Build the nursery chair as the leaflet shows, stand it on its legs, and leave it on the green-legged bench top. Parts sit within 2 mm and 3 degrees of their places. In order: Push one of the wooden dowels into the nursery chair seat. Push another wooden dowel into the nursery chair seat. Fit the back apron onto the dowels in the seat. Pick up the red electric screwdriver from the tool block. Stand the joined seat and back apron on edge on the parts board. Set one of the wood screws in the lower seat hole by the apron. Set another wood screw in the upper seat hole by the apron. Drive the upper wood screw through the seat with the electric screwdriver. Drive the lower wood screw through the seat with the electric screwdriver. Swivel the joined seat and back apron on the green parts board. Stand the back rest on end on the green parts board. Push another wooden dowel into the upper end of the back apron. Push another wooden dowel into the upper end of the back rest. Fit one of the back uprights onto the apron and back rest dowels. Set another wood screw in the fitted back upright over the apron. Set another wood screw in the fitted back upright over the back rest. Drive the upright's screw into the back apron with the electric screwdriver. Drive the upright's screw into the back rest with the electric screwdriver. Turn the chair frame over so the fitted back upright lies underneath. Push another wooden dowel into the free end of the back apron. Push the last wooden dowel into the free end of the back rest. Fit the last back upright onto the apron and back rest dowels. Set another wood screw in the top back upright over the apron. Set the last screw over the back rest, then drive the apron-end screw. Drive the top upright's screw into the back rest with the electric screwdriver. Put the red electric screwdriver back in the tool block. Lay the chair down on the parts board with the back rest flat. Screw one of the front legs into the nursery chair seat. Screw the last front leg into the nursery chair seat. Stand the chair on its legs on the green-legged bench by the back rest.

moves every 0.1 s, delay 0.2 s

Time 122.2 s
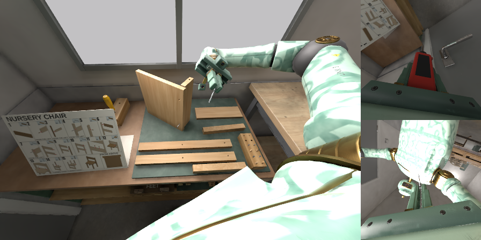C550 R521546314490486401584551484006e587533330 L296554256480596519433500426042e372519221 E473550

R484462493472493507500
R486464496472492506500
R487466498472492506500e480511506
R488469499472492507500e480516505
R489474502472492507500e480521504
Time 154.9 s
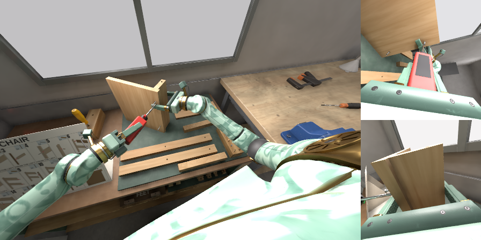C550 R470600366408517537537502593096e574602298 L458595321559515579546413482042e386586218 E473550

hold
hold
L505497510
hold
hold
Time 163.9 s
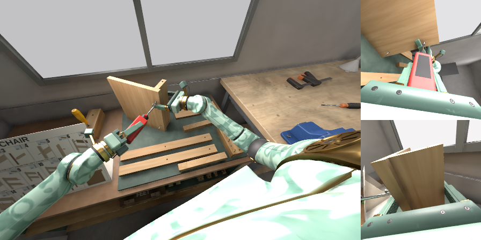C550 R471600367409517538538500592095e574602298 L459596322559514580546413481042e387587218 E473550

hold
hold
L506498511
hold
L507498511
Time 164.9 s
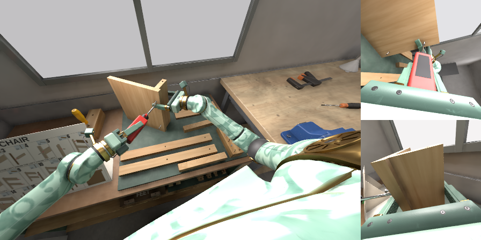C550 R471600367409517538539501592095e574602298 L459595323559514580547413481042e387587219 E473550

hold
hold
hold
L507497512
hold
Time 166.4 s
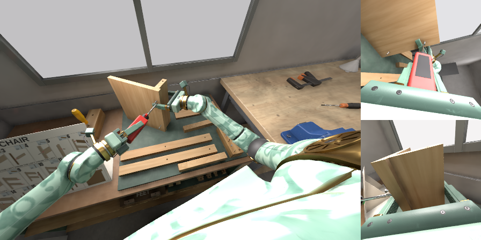C550 R471600367409517538539501592095e574602299 L459596323559514580546413481042e387587219 E473550

hold
hold
L507497514
hold
L508497514
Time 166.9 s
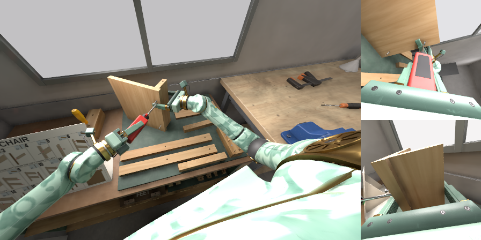C550 R471600368409517538539501592095e574602299 L459596323559514580546413481042e388587219 E473550

hold
hold
hold
L508496514
hold
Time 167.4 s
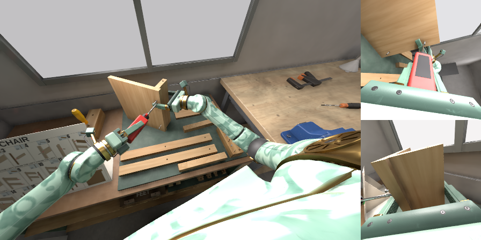C550 R471600368409517538539501592095e574602299 L459596323559514580546413481042e388587219 E473550

hold
L508497514
hold
hold
hold
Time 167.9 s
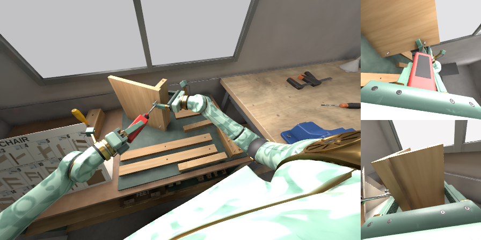C550 R471600368409517538539501592095e574602299 L459596323559515580546413482042e388587220 E473550

L508497514
hold
hold
hold
L508497513
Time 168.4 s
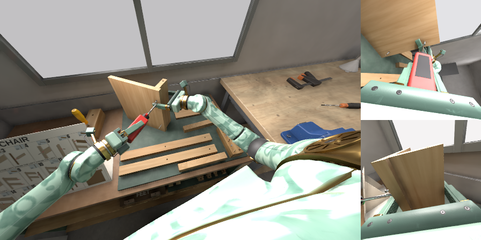C550 R471600368409517538539501592095e574602299 L459596323559514580546413481042e388587220 E473550

L507497512
L506497510
L506497509
L506496509
L505496508
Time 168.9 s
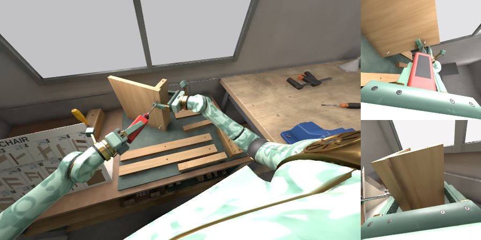C550 R471600368409517538539501592095e574602298 L459596323559515580546413482042e388587219 E473550

L505497507
L504497506
L504497506
L504498506
L505498506
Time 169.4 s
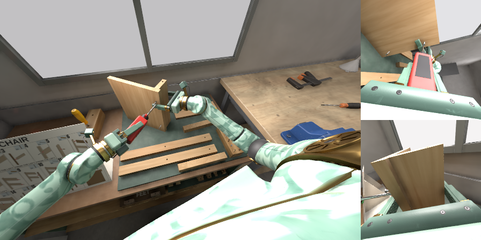C550 R471600367409517539539499592095e574602298 L459596322559515580547413482042e387587218 E473550

hold
hold
hold
hold
L505498508
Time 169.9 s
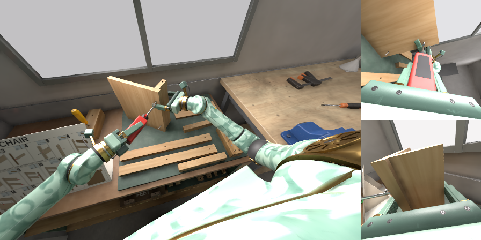C550 R471600367409517539539500592095e574602298 L459595322558514580546413481042e388588218 E473550

hold
hold
hold
hold
hold
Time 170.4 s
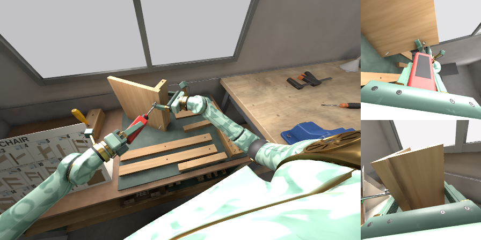C550 R471600367409517539539500592095e574602298 L459595322559514580546413481042e388588218 E473550

L505498509
hold
hold
hold
hold
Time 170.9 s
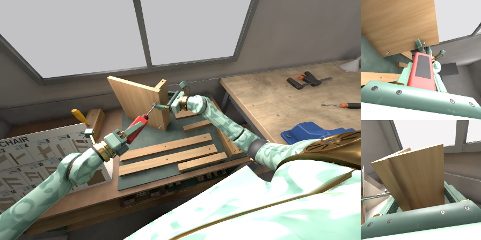C550 R471600367409517538539500592095e574602298 L459595322559514580546413481042e388587218 E473550

L506498509
hold
L506498510
hold
hold
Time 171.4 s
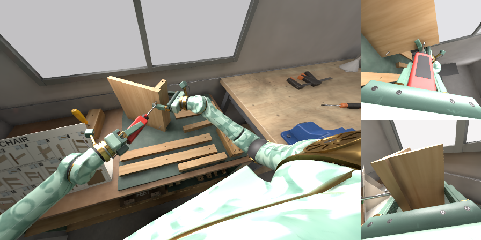C550 R471600367409517538539500592095e574602298 L459596322558514580546413481042e388588218 E473550

hold
L506497510
hold
hold
hold
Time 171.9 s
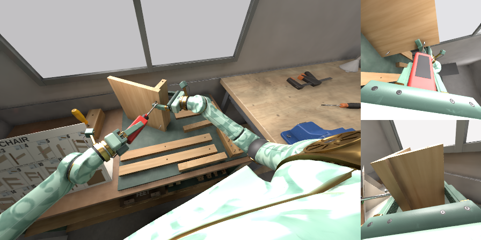C550 R471600367409517538539500592095e574602298 L459596323559515580546413482042e388587218 E473550

hold
L507498510
L507498511
hold
hold
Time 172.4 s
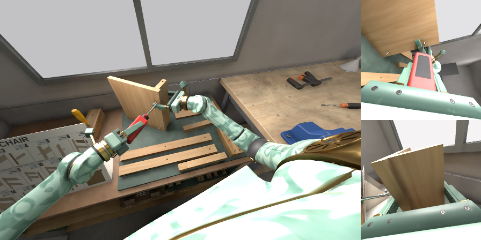C550 R471600367409517538539500592095e574602298 L459596323559514580547413481042e388587218 E473550

hold
L507497511
hold
hold
hold
